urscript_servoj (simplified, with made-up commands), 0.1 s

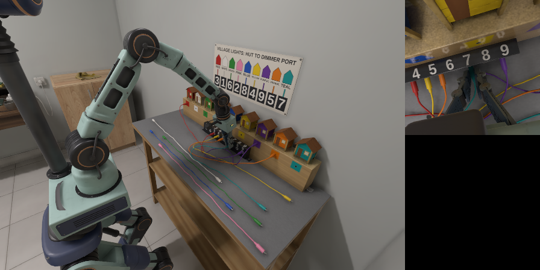R joints -5 33 -12 99 16 32 -19, 623 -33 52, 31 1 -95, 5 -100 1, 11. Torso joints 280. Base. Camera 52 -600 598, 49 69 -53, 82 -57 2
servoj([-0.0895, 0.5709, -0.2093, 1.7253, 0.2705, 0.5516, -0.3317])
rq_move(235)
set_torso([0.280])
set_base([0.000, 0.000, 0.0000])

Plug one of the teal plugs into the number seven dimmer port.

servoj([-0.0840, 0.5540, -0.2008, 1.7594, 0.2769, 0.5095, -0.3427])
rq_move(255)
